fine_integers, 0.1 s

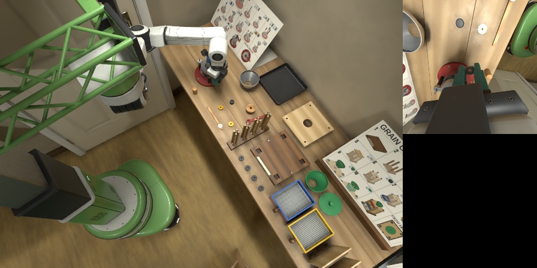R 737 46 135, -1 0 -100, -96 -27 1, 21. Base. Camera 295 -491 1203, 19 32 -93, 80 -60 -4
73665,4623,13479,24942,-19011,-66,2091,0,0,0

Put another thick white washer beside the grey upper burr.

77942,9423,13442,26718,-16575,-59,0,6,-24,3
